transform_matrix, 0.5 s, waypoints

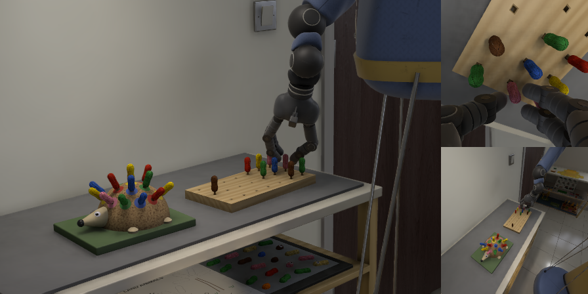R 419 -616 874, 25 -28 -93, 97 6 24, 18, tips 0 -21 177, 15 19 178, -15 20 178. Base. Camera 55 1146 1357, 28 -93 -25, -96 -28 -3
matrix: 0.007 0.969 0.246 0.419 0.958 0.064 -0.278 -0.616 -0.286 0.238 -0.928 0.874; gripper: 0.018; thumb: 0.000 -0.021 0.177; index: 0.015 0.019 0.178; middle: -0.015 0.020 0.178
base: 0.000 0.000 0.000

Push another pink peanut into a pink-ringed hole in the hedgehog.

matrix: 0.007 0.969 0.246 0.419 0.958 0.064 -0.278 -0.616 -0.285 0.238 -0.929 0.874; gripper: 0.000; thumb: 0.000 -0.012 0.177; index: 0.015 0.002 0.174
base: 0.000 0.000 0.001
